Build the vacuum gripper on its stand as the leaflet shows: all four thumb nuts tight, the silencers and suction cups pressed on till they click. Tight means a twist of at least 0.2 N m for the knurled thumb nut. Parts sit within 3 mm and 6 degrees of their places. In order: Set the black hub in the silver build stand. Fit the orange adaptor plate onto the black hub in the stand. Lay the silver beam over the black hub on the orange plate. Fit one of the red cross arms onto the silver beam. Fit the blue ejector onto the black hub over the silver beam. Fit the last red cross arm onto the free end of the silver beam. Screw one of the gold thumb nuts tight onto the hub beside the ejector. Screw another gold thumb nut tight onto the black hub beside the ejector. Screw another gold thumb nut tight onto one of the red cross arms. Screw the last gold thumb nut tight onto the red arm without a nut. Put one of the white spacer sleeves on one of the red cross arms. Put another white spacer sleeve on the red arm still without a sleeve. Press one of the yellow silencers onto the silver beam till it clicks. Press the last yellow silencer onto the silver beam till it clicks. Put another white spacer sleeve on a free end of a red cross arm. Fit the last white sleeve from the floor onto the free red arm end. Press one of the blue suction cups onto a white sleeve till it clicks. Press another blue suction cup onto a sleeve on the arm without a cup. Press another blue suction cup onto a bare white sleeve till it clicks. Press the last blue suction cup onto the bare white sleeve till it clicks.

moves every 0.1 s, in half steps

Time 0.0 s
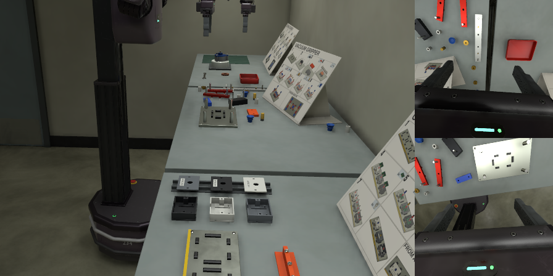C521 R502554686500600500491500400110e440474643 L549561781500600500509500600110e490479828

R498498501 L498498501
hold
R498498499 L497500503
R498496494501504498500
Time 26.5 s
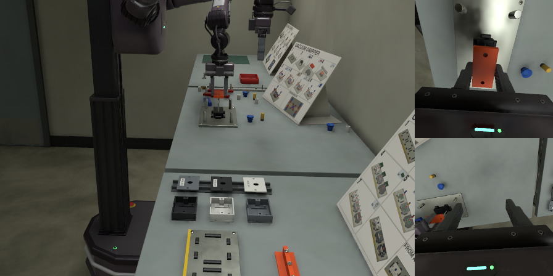C521 R545561597500600500488500401079e472482580 L514612662500600500600500497039e516514731

L497512505
L498510502
L498510500500500498500
L498508500
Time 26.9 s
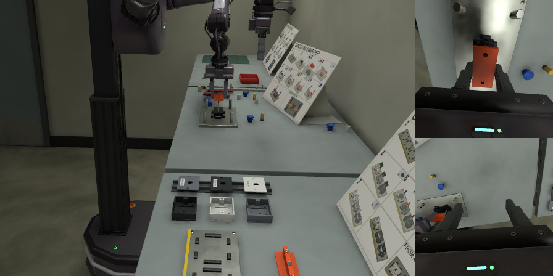C521 R545561597500600500488500401079e472482580 L514615662500600500600500497039e516515730

hold
hold
hold
L496518503
L496536503
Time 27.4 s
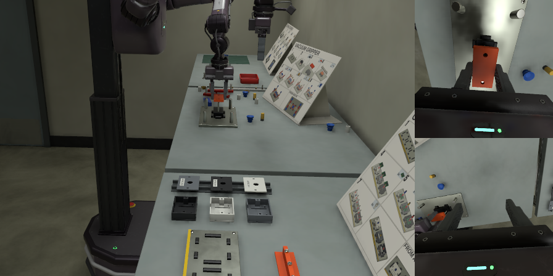C521 R545561597500600500488500401079e472482580 L514617662500600500600500497039e516517730

L498542502
L498538502
L498530502
L498518502500500500511
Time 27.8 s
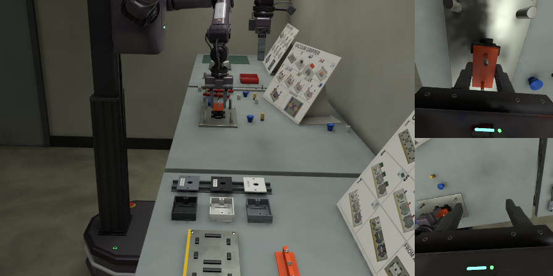C521 R545561597500600500488500401079e472482580 L514625662500600500600500497039e516522728

L496508503
hold
L498500502
hold
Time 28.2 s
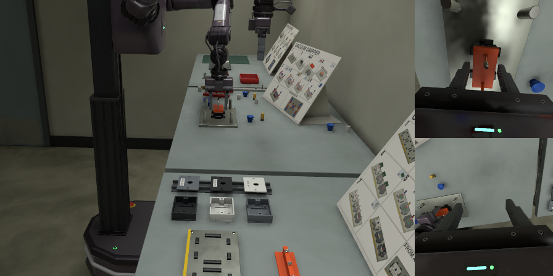C521 R545561597500600500488500401079e472482580 L514627662500600500600500497050e516523728

hold
hold
hold
L498484502
L496468503500498500500
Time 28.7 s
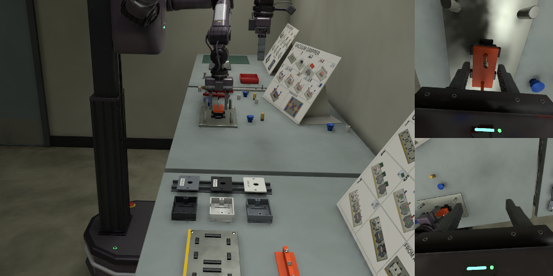C521 R545561597500600500488500401079e472483580 L514625662500600500600500497050e516522728

L498464509500486500500
L499464516500474500500e502482518
L500460531500468500500
L499456545500466500500
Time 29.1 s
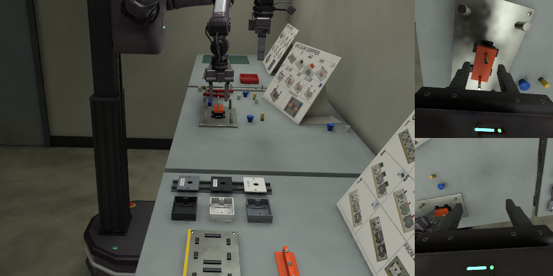C521 R545561597500600500488500401079e472482580 L514617666500600500599500514050e517518733

L502462561500464500500e502476561
L509470572500464500500e497464564
L514486579500464500500e494472571
L521498583500464500500
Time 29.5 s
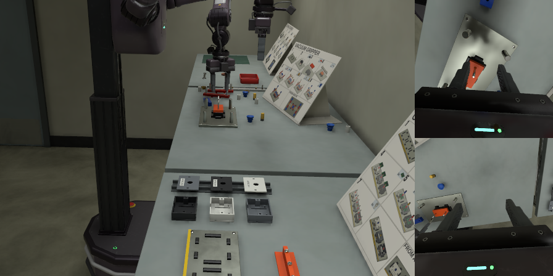C521 R545561597500600500488500401079e472483580 L516611681501600500591500541050e516512748

L528508588500464500500
L532514594500464502500
L532514597500466500500
L533512599500468500500e474504581
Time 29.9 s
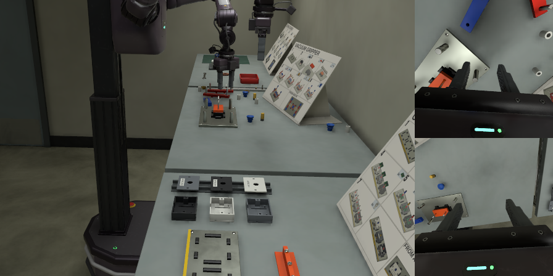C521 R545561597500600500488500401079e472483580 L523613701500600499577500564050e513514768

L531510602500468500500e468498574
L533506601500470500500
L533504601500472500500
L535504601502470500500
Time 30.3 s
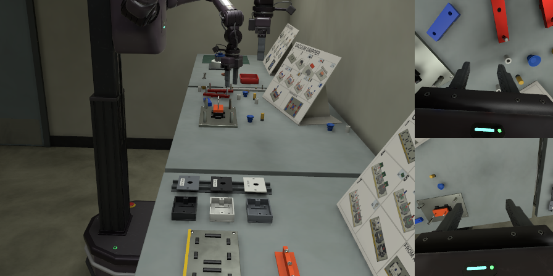C521 R545561597500600500488500401079e472483579 L531615723500600499560501580050e504514785

L535506601502470500500
L533506601500472500500e461506549
L531504600500472500500e463502540
L533504599500470500500e468506533
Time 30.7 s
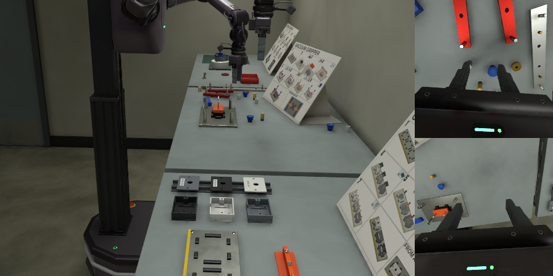C521 R545561597500600500488500401079e472482579 L539617745500600499540501592050e495515797

L533506599500470500500e471508528
L531506600502470500500e478506521
L529508590502472498500e484506513
L524512579500472500500
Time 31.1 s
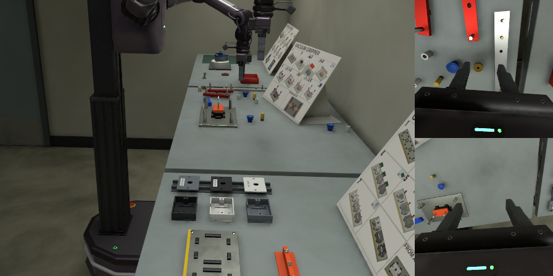C521 R545561597500600500488500401079e472482579 L546619767500600500518500598050e489517802

L518512556500476500500
L511512534502482500500
L505508515
L501502504
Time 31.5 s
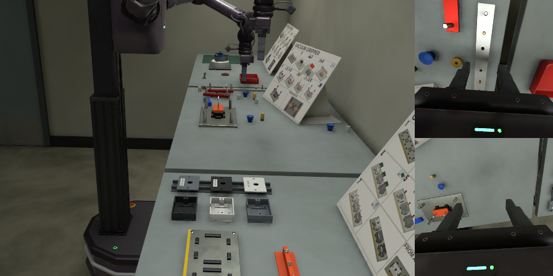C521 R545561598500600500488500401079e472482579 L549621776500600500505500600050e488519803

L498498498500500498500
L496498499
hold
hold
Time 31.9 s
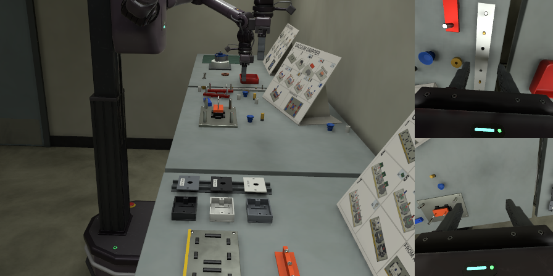C521 R545561598500600500488500401079e472482579 L549621776500600500505500600050e488519803

hold
L500498498
L499498496
hold
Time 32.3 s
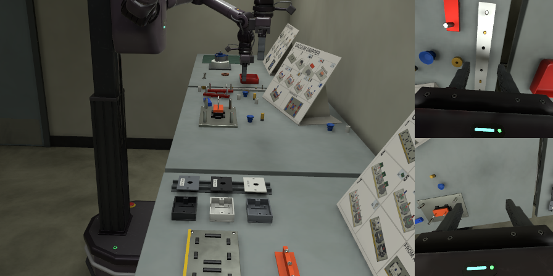C521 R545561597500600500488500401079e472482579 L550621775500600500505500600050e488519803

hold
hold
L500518498
L503536495
L503544495
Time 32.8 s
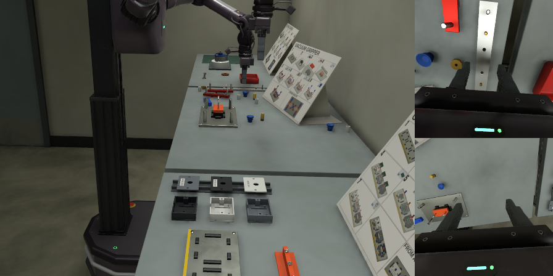C521 R545561597500600500488500401079e472482579 L550626775500600500505500600050e490521802

L502542498
L500536500500500500500
L498528498
L498516498
